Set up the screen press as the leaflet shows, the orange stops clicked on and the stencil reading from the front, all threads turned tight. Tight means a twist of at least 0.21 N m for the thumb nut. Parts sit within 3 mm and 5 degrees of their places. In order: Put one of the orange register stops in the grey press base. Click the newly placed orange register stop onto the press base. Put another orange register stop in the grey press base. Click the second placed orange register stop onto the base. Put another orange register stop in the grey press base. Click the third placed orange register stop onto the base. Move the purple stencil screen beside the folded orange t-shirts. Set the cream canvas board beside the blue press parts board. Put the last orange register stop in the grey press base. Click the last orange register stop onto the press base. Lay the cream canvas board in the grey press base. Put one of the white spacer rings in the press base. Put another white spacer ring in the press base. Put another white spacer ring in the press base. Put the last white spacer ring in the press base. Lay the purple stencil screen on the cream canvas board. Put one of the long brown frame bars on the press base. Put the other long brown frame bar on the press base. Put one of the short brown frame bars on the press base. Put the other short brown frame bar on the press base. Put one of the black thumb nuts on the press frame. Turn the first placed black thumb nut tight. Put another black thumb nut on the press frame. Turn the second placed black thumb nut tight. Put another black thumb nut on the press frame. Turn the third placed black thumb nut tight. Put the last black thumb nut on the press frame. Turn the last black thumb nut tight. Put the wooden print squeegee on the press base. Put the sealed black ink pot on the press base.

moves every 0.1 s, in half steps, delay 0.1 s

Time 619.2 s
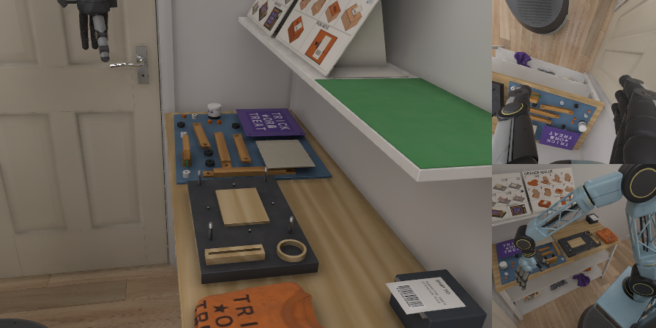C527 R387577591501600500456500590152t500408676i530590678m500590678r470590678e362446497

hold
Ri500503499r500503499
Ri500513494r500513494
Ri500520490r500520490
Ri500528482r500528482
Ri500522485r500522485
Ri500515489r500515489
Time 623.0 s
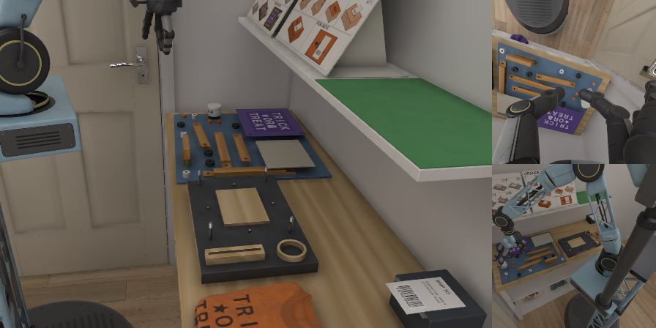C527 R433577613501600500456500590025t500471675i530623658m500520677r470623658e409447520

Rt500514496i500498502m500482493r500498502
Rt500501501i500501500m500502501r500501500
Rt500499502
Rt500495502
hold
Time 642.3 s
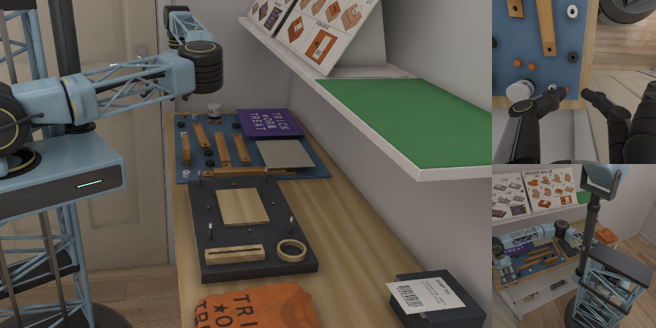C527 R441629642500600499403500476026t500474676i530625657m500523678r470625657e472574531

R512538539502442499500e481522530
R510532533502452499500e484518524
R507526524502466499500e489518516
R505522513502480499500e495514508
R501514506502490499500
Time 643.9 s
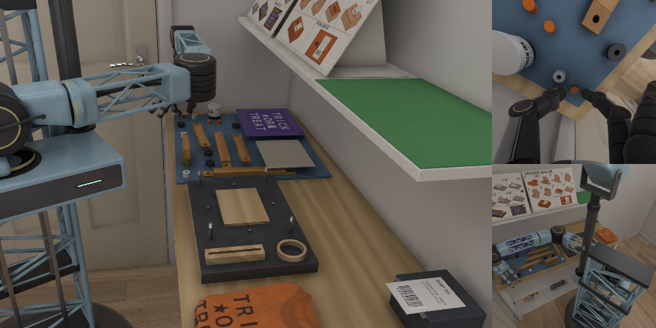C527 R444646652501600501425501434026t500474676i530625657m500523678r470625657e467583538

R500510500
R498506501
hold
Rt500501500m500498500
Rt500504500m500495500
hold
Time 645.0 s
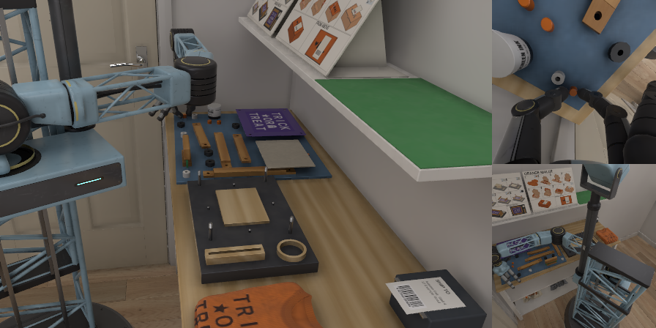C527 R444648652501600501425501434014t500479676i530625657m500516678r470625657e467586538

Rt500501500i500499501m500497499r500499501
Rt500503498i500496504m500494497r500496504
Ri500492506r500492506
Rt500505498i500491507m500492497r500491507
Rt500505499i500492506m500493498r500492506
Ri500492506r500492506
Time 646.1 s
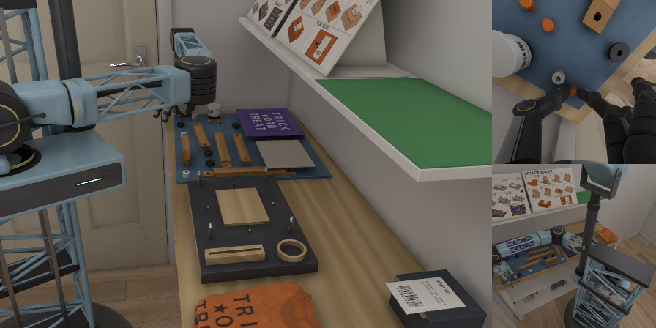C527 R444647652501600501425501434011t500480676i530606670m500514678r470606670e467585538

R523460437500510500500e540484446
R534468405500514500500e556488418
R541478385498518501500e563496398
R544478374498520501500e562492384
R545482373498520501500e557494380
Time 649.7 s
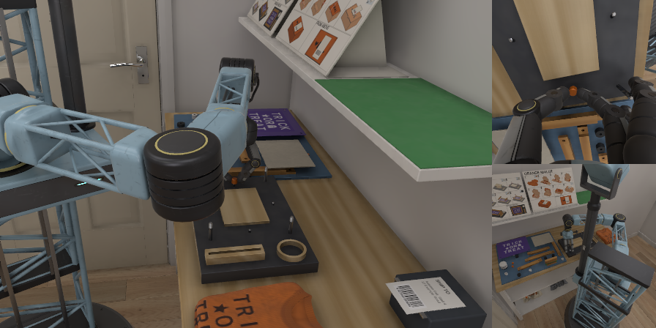C527 R496641509501600499400501506011t500480676i530604672m500514678r470604672e478581396

R500508500
R500508500
R500508500
R500506500
R500504500
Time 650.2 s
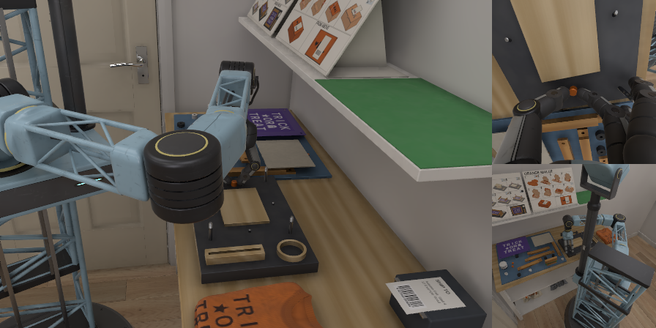C527 R496643509501600499400501506011t500480676i530604672m500514678r470604672e478582396

hold
hold
Rt500504499m500495498
Rt500501500m500498500
Rt500499500m500501500
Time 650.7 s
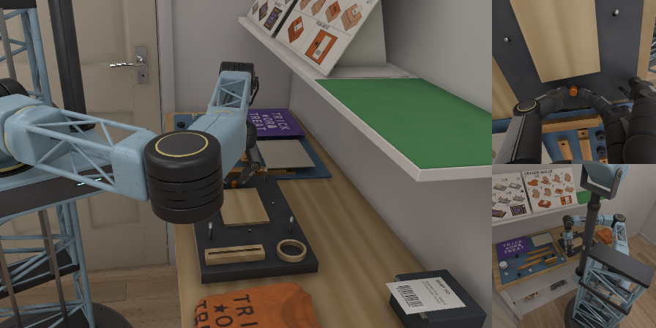C527 R496644509501600499400501506011t500480676i530604672m500515678r470604672e478582396

hold
Rt500499500
Rt500498500m500501500
Rt500496500m500503500
Rm500503500
Rt500498500i500501499r500501499
hold
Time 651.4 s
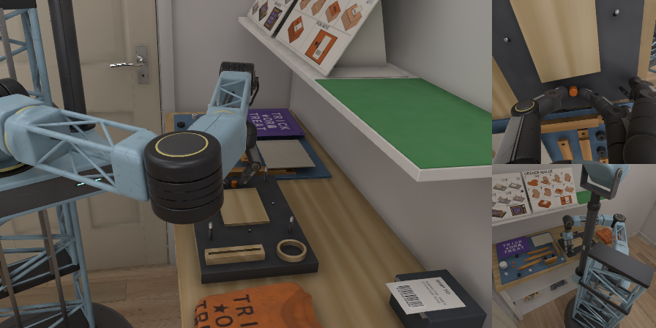C527 R496644509501600499400501506018t500476676i530604672m500518678r470604672e478582396

R500498500
R500494500
R500490500t500501500i500508495m500502500r500508495e501504502
R499486498i500514491r500514491
R499484498i500516490r500516490
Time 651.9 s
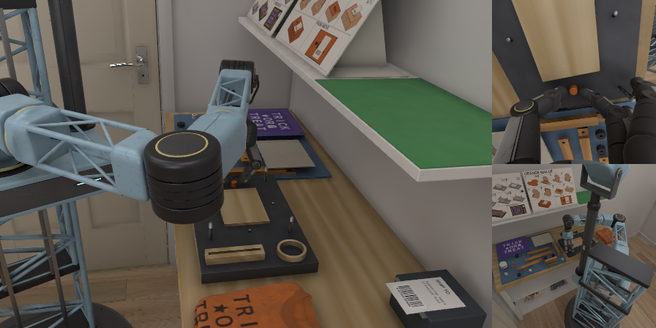C527 R496642509501600499400501506021t500476676i530608669m500520678r470608669e478582396

Ri500512491r500512491
Ri500507494r500507494
Ri500504496r500504496
Rt500503500i500503497m500496500r500503497
Rt500505500m500494500
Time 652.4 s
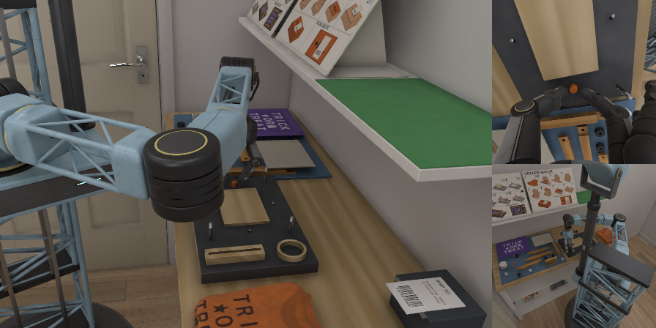C527 R496641509501600499400501506021t500477676i530623658m500521678r470623658e478581396

hold
Rt500505500m500494500
R499498498t500505500m500494500
Rt500505500m500494500
Rt500505500m500494499
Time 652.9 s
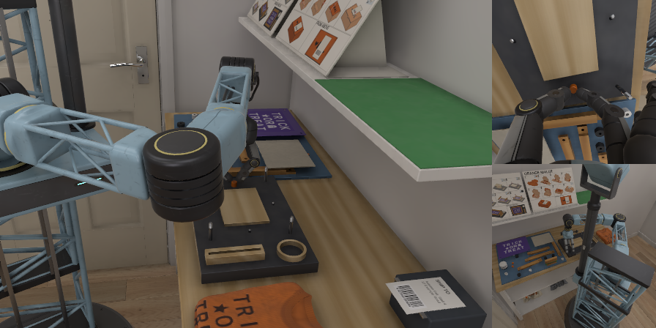C527 R496640509501600499400501506006t500483676i530624657m500513679r470624657e478581396

Rt500505500m500495499
R500504500t500505500
R500512500t500505500m500498500
R500516500t500504498i500499502m500492497r500499502
R500520500t500505497i500497503m500490496r500497503
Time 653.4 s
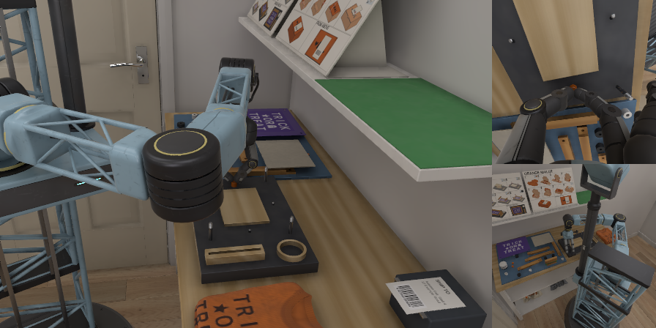C527 R496641509501600499400501506000t500489676i530624657m500509678r470624657e478581395

R500526500t500506497i500495504m500488496r500495504
R502528499i500493506m500488496r500493506e501524497
R502528499t500507498i500493505m500487496r500493505e500522500
Rt500508497i500495504m500485495r500495504
Ri500496503m500484494r500496503
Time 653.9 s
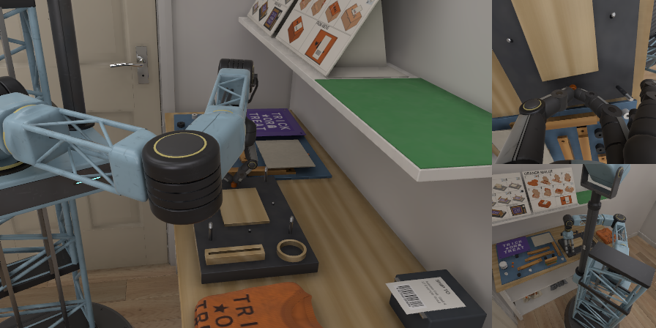C527 R496642509502600499400502506000t500489675i530617663m500508677r470617663e478582395

Rt500509497i500497502m500483494r500497502
hold
R504520500t500508497i500499501m500485494r500499501
R504504500t500499499i500505497m500497498r500505497
R503490501t500489501i500510493m500510501r500510493
R503478501t500485501i500510492m500515501r500510492e501494502
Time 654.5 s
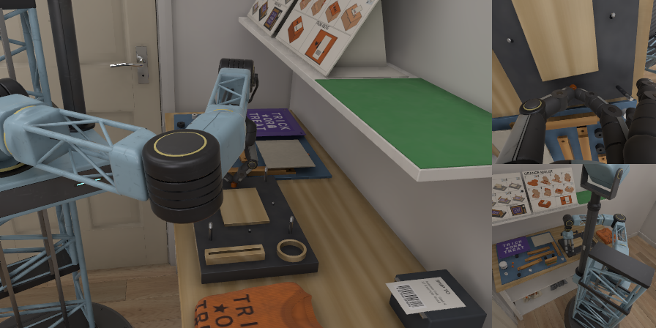C527 R496641509501600499400501506000t500489675i530615665m500509677r470615665e478582396

R498468515502504499500
R492466545500508500500
R485472576500514500500e536470572
R480484603500518500500e545480595
R477494614500520500500e547490610
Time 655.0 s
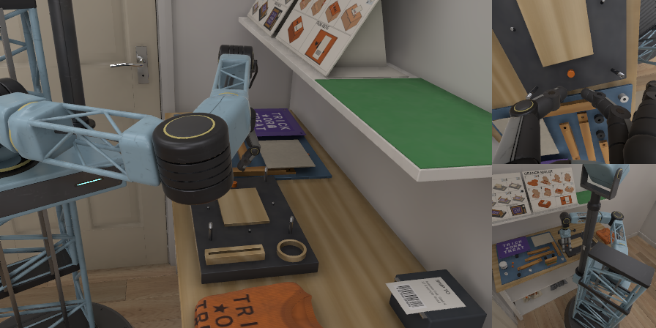C527 R494634518501600499401501512024t500475676i530624657m500523678r470624657e482577404

R475498619500520500500e542490614
R475500619500520500500e536492616
R475502619502520499500e529494615
R475502619502520499500e523496617
R475500619502520499500e517496618
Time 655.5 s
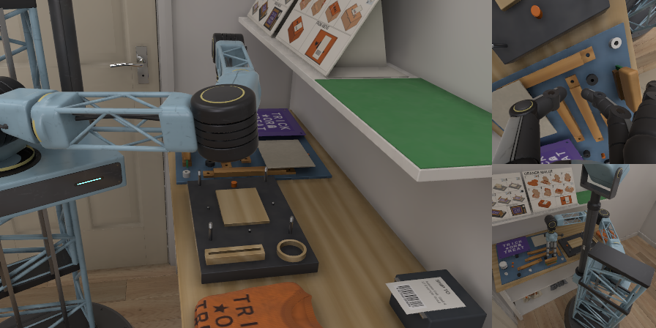C527 R488633550501600499405501531025t500475676i530624657m500523678r470624657e492574435

R475500619502520499500e509490618
R475500619502520499500e504496616
R477498618502520499500e498496618
R478500620502520499500e491494615
R478500620502522499500e485496616
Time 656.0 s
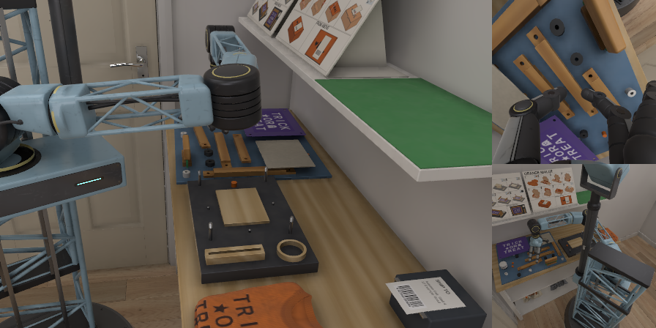C527 R481633582501600499413501549025t500475676i530624657m500523678r470624657e494572468

R475500619502522499500e480500614
R475500619502520499500e474504613
R477502618503520498500e469504612
R478502615503520498500e462498609
R479502610502518499500e457500604
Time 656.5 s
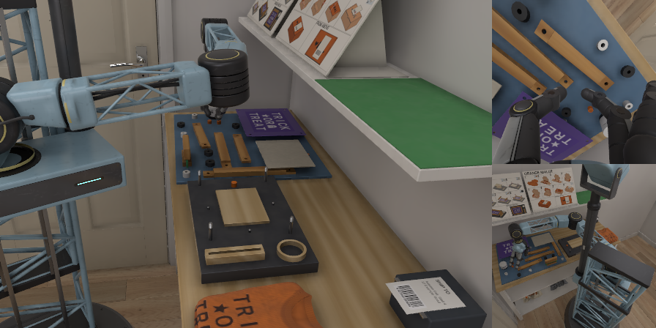C527 R474633615501600499424501565025t500475676i530624657m500523678r470624657e487571501

R483506596502516499500e459508592
R487518575503514498500e467514571
R492526549503508498500
R499526522
R502520503502500499500
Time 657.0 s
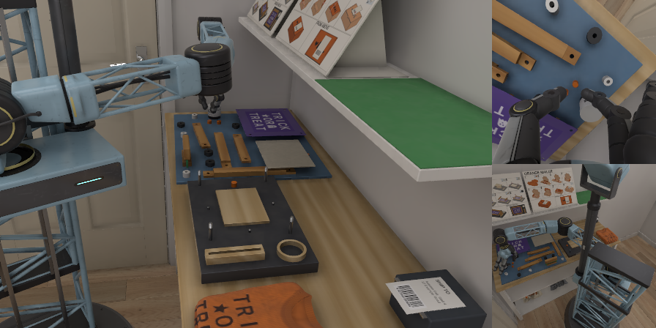C527 R469636638501600499434501575025t500475676i530624657m500523678r470624657e477573523

R502512499
R500506500
hold
hold
hold
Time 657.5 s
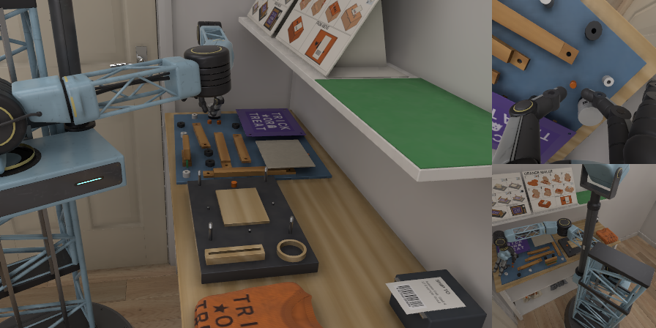C527 R469639639501600500434501575025t500475676i530624657m500523678r470624657e477575523

hold
R502508499
R503518501
R503532501
R501538502e501526502
R500530500
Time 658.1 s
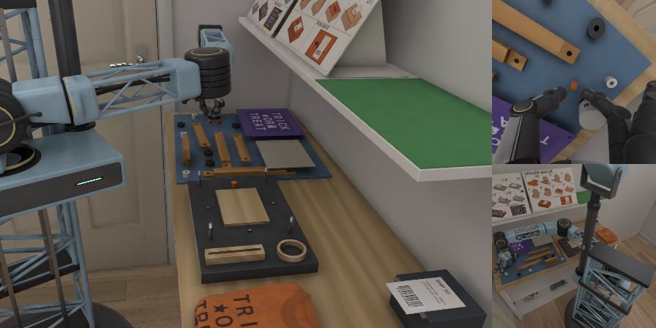C527 R470643639501600500434501575025t500475676i530624657m500523678r470624657e477576523

R500520500
R499510498
R499506498
hold
Rt500501500m500498500
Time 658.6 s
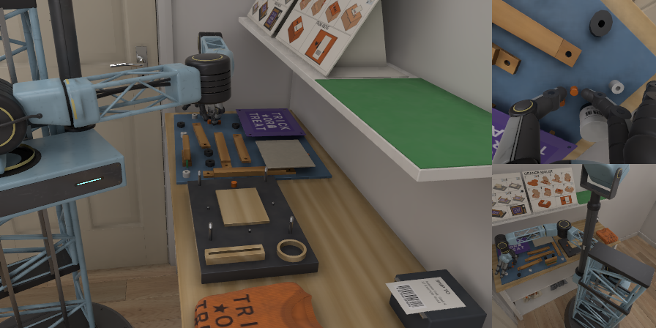C527 R470648639501600500434501575025t500475676i530624657m500524678r470624657e477579523

Rt500505500m500495500
hold
Rm500495500
Rt500505500m500495500
Rt500505500m500495500
Rm500495500
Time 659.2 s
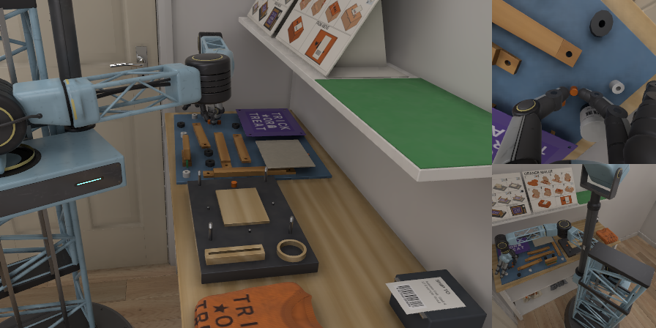C527 R470648639501600500434501575014t500480676i530624657m500517678r470624657e477579523

Rt500501500m500498499
Rt500503498i500498502m500493497r500498502
Ri500494505r500494505
Rt500505498i500492507m500492497r500492507
Ri500492506m500493498r500492506
Ri500492506r500492506
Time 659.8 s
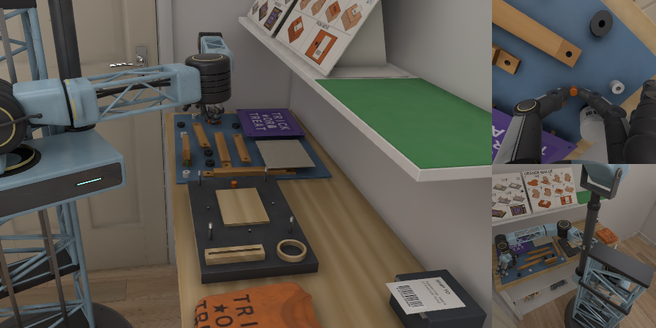C527 R470648639501600500434501575011t500481675i530620661m500515678r470620661e477579523

hold
Ri500493505r500493505
R500500500
R500488500
R501472497t500504499m500494498
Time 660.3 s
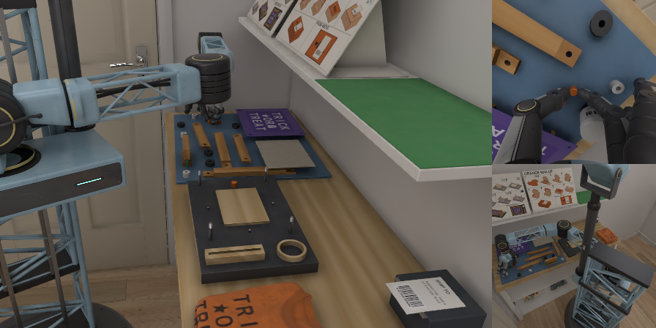C527 R470648639501600500434501575011t500481675i530609669m500515678r470609669e477579523

R503452482500498500500t500503499i500501499m500496498r500501499e509480483
R508442458500496500500i500502498r500502498
R516452421500494500500
R521470390500492500500i500501499m500495499r500501499e547484395
R523484375498490501500e547494379
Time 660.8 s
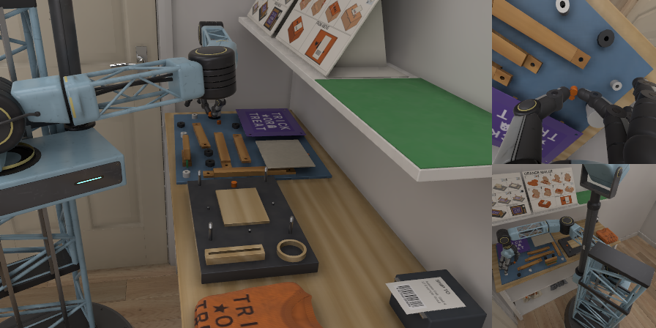C527 R472637630502600500432501573011t500481676i530609669m500516678r470609669e482573514

R524492372498490501500e541498380
R522494373498490501500t500504499i500499501m500494498r500499501e533496380
R524494372499490503500i500497502m500493498r500497502e527498377
R524496372498490504500t500505499i500496503r500496503e520498377
R524494372497490502500i500496502m500493497r500496502e513500381
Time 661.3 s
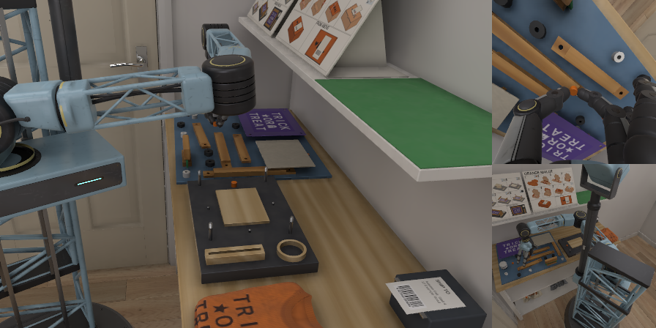C527 R479635597502600501425501566011t500481676i530609669m500516678r470609669e493572481

R523494375498490501500i500497502r500497502e506502378
R525496374498490501500e499500377
R524496372498490501500i500498501m500494498r500498501e492498377
R524494372498490501500e485500374
R524494372498490501500e479502378
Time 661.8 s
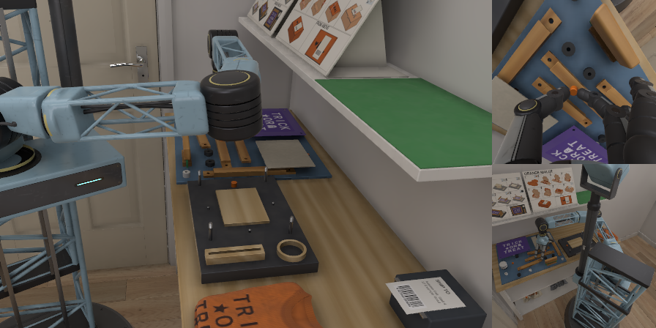C527 R486634563502600501419501559011t500481676i530604672m500515678r470604672e494572447

R525494374498490501500e472506379
R523494375498490501500e465504379
R522494373498490501500e458502383
R522496373498490501500e452508384
R525496374498490501500e447510392
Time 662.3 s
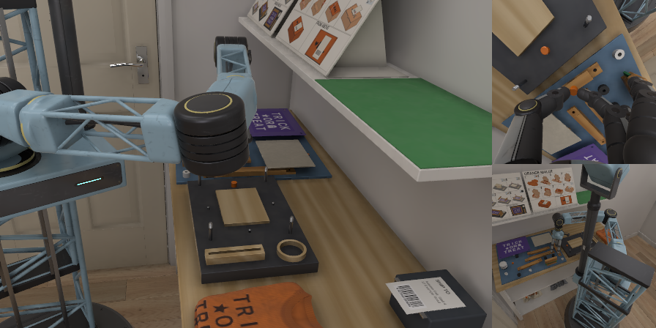C527 R492632529502600500414501551011t500481676i530603672m500515678r470603672e486573413

R525494374498490501500e441508393
R525494374498490501500e436508396
R523494375497490499500e433508403
R523496375497490499500e429510407
R523494375498490501500e426508414
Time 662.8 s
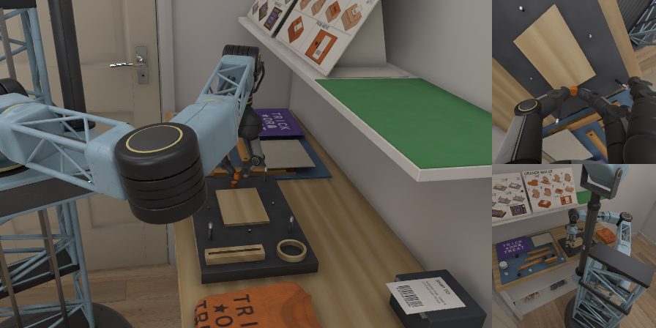C527 R499631495501600500409501542011t500481676i530603672m500515678r470603672e470576383

R524494376498490501500
R523500382497492499500e420466429
R522508392497492499500e427468439
R516524421500494500500
R509544453500496500500
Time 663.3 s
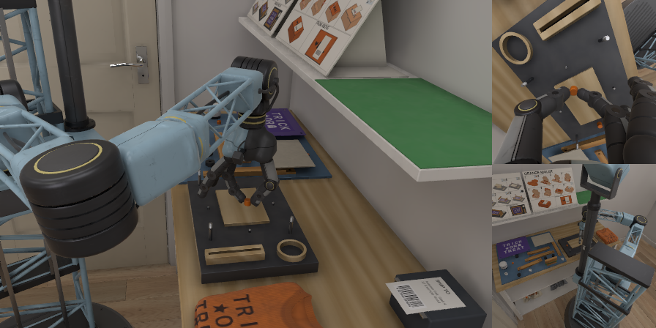C527 R505631463501600499406501533011t500481676i530603672m500515678r470603672e449573362

R504544479
R500530493i500501499m500495498r500501499
R500516500t500505498m500494498e504514502
R499510503t500504499i500502499m500496499r500502499e504514502
Rt500503499i500504498r500504498e500502500
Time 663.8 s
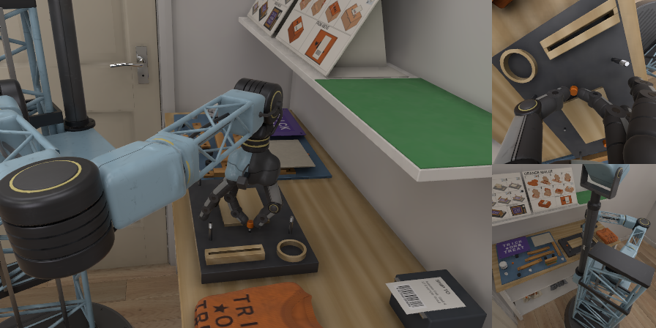C527 R507640456501600499405501532011t500481676i530603672m500515678r470603672e445578359

Ri500505497r500505497
hold
R500500500
hold
R499502498i500502499r500502499
R501504497
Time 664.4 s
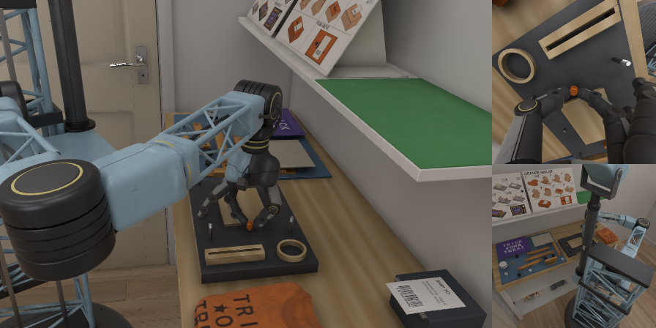C527 R507640456501600499405501532011t500481676i530609669m500516678r470609669e445578359

R501506497
R500508500
R500508500
R500508500
R500506500
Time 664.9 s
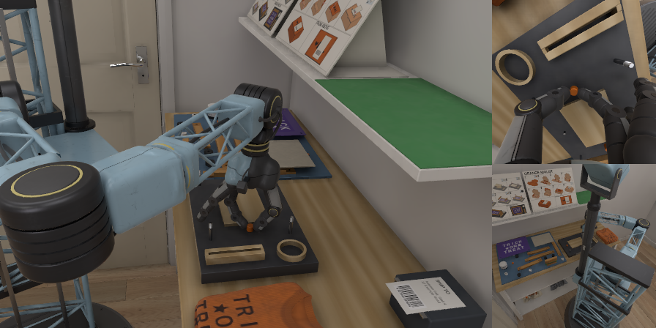C527 R507642456501600499405501532011t500481676i530610668m500516678r470610668e445579359

R500506500
R500504500
hold
hold
Rt500501499m500497499
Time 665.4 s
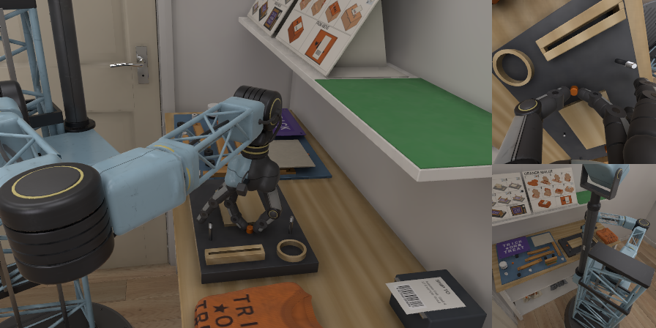C527 R507643456501600499405501532011t500481676i530610668m500516678r470610668e445579359

Rt500499500m500499500
Rm500501500
Rt500499500
Rt500499500m500501500
Rt500498500m500501500
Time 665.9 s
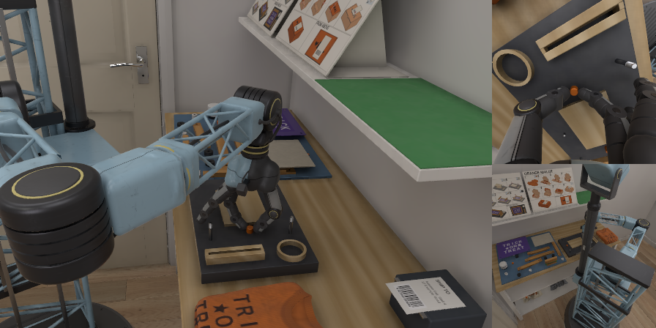C527 R507643456501600499405501532013t500481676i530610668m500518679r470610668e445579359

Rt500496500m500504499
Rm500504499
R500500500i500502499r500502499
Rt500499500i500508495m500501500r500508495
R500498500i500510492r500510492
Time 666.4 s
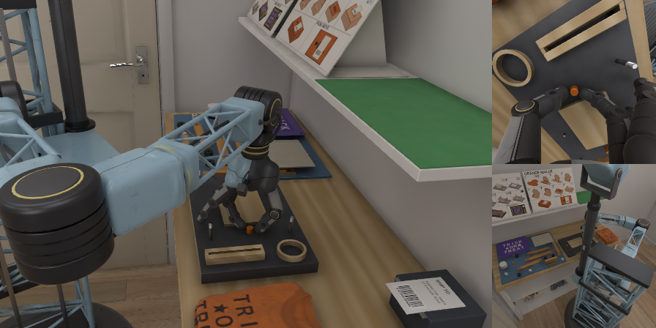C527 R507643456501600499405501532021t500477676i530611668m500521678r470611668e445579359

R500492500i500509492r500509492e500502500
R498488501i500507494r500507494
R497486499i500505496r500505496
R497488499
R497494499i500501499r500501499
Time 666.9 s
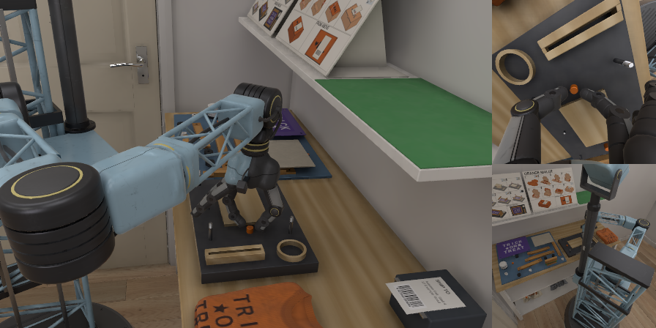C527 R507641456501600499405501532021t500477676i530623658m500521678r470623658e445579359

hold
Rt500502500m500499500
Rt500505500m500495500
hold
Rt500505500m500495500
Rt500505500m500495500
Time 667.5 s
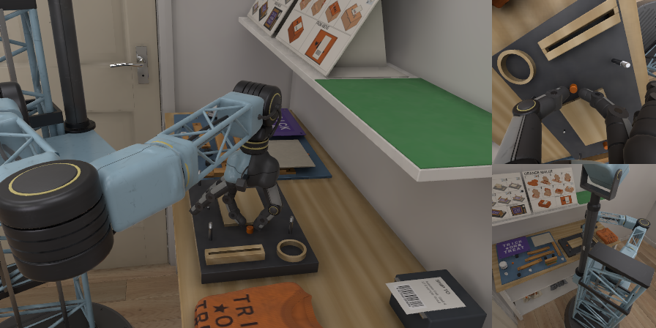C527 R507641456501600499405501532015t500480676i530624657m500518678r470624657e444578359

Rt500505500m500495500
Rt500505500m500495500
Rt500505500m500495500
Rt500505500m500495500
Rt500502500m500498500
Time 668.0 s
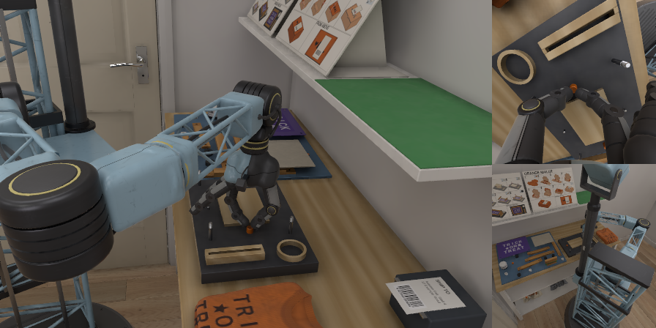C527 R507641456501600499405501532001t500486676i530624657m500511678r470624657e444578359

Rt500507497i500498502m500488495r500498502
R500508500t500518492i500494505m500473486r500494505
R500514500t500527485i500493506m500460474r500493506
R500518500t500527484i500492506m500458471r500492506e503516501
R500524500t500527484i500492506m500457471r500492506
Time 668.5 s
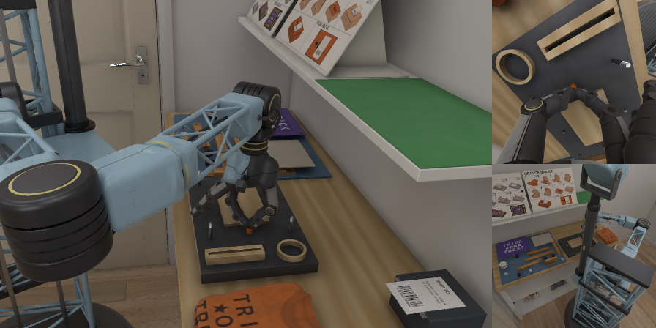C527 R506641456501600499405501532000t500491675i530620661m500508678r470620661e444578359

R502528499i500492506r500492506
R502532499i500492505m500457471r500492505
Ri500492505r500492505
Ri500492505r500492505
Ri500492505r500492505
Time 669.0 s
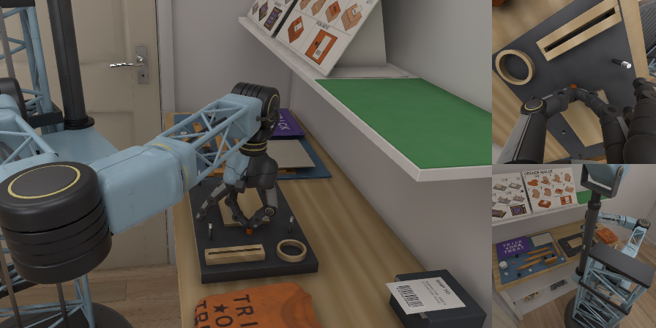C527 R506641456502600499405502532000t500492674i530608669m500509677r470608669e444579358

Ri500492505r500492505
R502530499t500526485i500493503m500458472r500493503
R502516499t500516490i500503498m500469481r500503498
R502498499t500498498i500516490m500494495r500516490
R502484499t500484501i500524484m500513500r500524484e501490502
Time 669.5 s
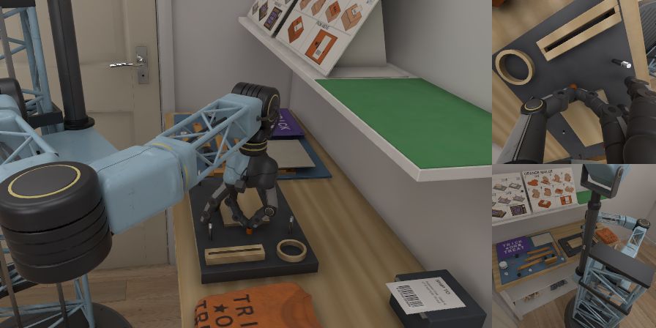C527 R506641456501600499405502532000t500491674i530598675m500509677r470598675e444579358

R502468503t500483502m500515501e506488506
R497454523t500486502i500512490r500512490e514474512
R493448546500502500500i500506495r500506495e529466525
R489460583500504500500e552470544
R484484614502504499500e573486564
